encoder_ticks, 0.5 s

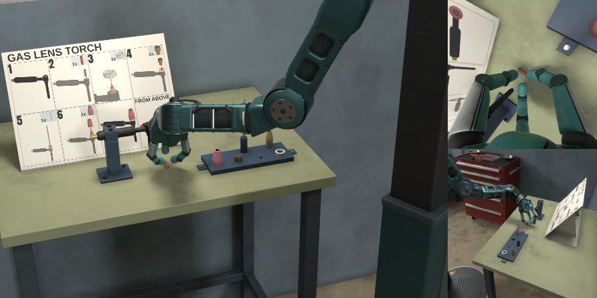R joints -25 18 64 -66 -57 -96, 576 80 896, 37 -23 -90, -76 48 -43, 19, tips 0 -18 152, 16 9 153, -16 9 153. Torso joints 823. Base. Camera -682 1144 1771, 62 -63 -46, -72 -70 -2
1764,2253,2778,1297,1402,951,19,0,-18,152,16,9,153,-16,9,153,823,0,0,2048

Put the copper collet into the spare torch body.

1777,2270,2698,1252,1458,1007,20,0,-19,153,16,9,153,-16,9,153,823,0,0,2048
